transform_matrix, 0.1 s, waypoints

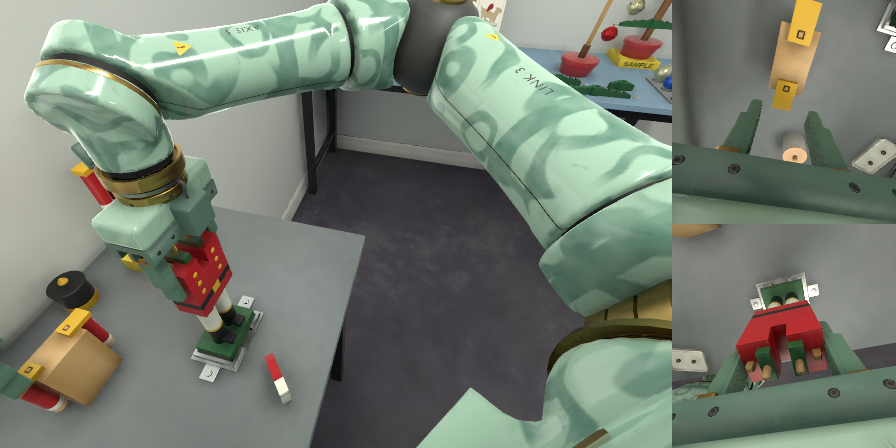R 473 -60 187, -2 1 -100, 59 -80 -2, 68. L 503 162 140, -1 1 -100, -80 -61 0, 47. Base. Camera 185 -50 499, 54 -43 -72, -62 -78 0
right matrix: 0.804 0.594 -0.018 0.473 0.594 -0.804 0.012 -0.060 -0.007 -0.020 -1.000 0.187; gripper: 0.068
left matrix: 0.606 -0.795 -0.007 0.503 -0.795 -0.606 0.013 0.162 -0.014 -0.002 -1.000 0.140; gripper: 0.047
base: 0.000 0.000 0.000

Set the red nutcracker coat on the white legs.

right matrix: 0.799 0.601 -0.017 0.473 0.601 -0.799 0.011 -0.060 -0.007 -0.019 -1.000 0.181; gripper: 0.056
left matrix: 0.602 -0.798 -0.008 0.503 -0.798 -0.602 0.014 0.162 -0.016 -0.002 -1.000 0.140
base: -0.001 0.000 0.000
